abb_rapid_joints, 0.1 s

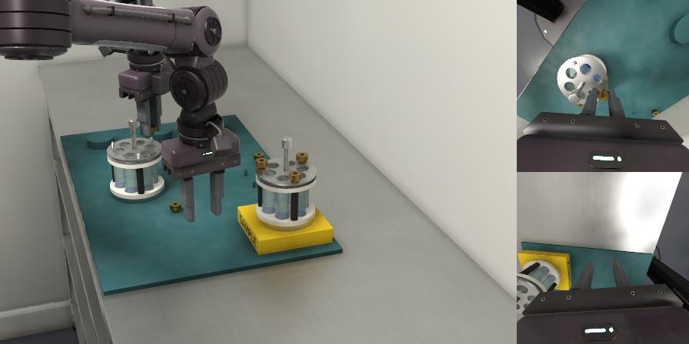R joints 124 60 -134 107 -72 11 33, 451 -334 132, 0 0 -100, -98 -17 0, 35. L joints 108 14 -111 100 -70 14 124, 442 14 133, 0 0 -100, 78 63 0, 19. Torso joints 822. Base. Camera 173 -1420 748, 29 85 -44, 95 -32 0
T_ROB_R: MoveAbsJ [123.6,60.2,-134.2,107.5,-71.6,11.0,32.7], vmax, fine, tool0;
T_ROB_R: g_MoveTo 34.9;
T_ROB_L: MoveAbsJ [107.6,13.6,-111.4,99.7,-70.4,13.7,124.3], vmax, fine, tool0;
T_ROB_L: g_MoveTo 19.4;
Set_torso [821.7];
Set_base [0.0,0.0,0.0];

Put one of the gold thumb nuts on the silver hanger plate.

T_ROB_L: MoveAbsJ [107.2,13.7,-111.6,99.6,-70.2,13.2,124.2], vmax, fine, tool0;
T_ROB_L: g_MoveTo 0.0;
